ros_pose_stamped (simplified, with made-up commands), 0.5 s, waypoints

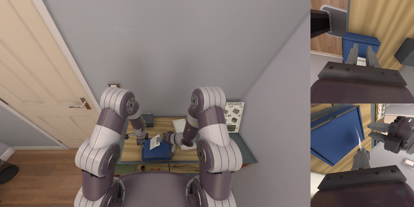R 353 -25 198, 31 67 -68, -3 72 69, 0. L 352 92 147, 0 0 -100, 100 5 0, 27. Base. Camera 24 0 860, 72 0 -70, 0 -100 0
right_pose: {position: {x: 0.3534, y: -0.0247, z: 0.1985}, orientation: {x: 0.046, y: 0.915, z: 0.372, w: 0.150}}
right_gripper: {position: 0.0002}
left_pose: {position: {x: 0.3516, y: 0.0921, z: 0.1466}, orientation: {x: -0.689, y: -0.724, z: 0.000, w: 0.003}}
left_gripper: {position: 0.0268}
base: {forward: 0.0000, left: 0.0000, turn_left: 0.000}

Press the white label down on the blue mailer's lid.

right_pose: {position: {x: 0.3527, y: -0.0213, z: 0.1785}, orientation: {x: 0.048, y: 0.916, z: 0.372, w: 0.147}}
right_gripper: {position: 0.0000}
left_pose: {position: {x: 0.3518, y: 0.0924, z: 0.1467}, orientation: {x: -0.689, y: -0.725, z: 0.000, w: 0.002}}
base: {forward: 0.0000, left: 0.0002, turn_left: 0.000}
